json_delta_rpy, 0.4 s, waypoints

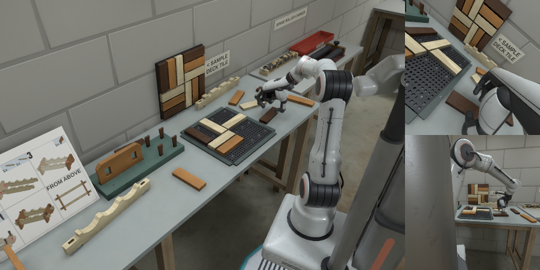R 400 -472 893, 0 1 -100, 99 -14 0, 31, tips 23 30 158, 23 103 159, 9 61 106, -14 57 94, -30 55 85. Base. Camera 37 882 1787, 38 -70 -61, -88 -48 -1

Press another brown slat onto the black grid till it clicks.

{"arm": {"position": {"x": 0.6, "y": 6.9, "z": -15.8}, "thumb": {"thumb_x": -0.5, "thumb_y": -0.1, "thumb_z": 0.5}, "index": {"index_x": -0.1, "index_y": 0.4, "index_z": 0.2}, "middle": {"middle_x": 0.0, "middle_y": 0.0, "middle_z": 0.1}, "ring": {"ring_x": 0.0, "ring_y": 0.0, "ring_z": 0.6}, "little": {"little_x": 0.7, "little_y": 0.1, "little_z": -0.6}}, "base": {"forward": 0.1, "left": -0.1, "turn_left": 0.0}}
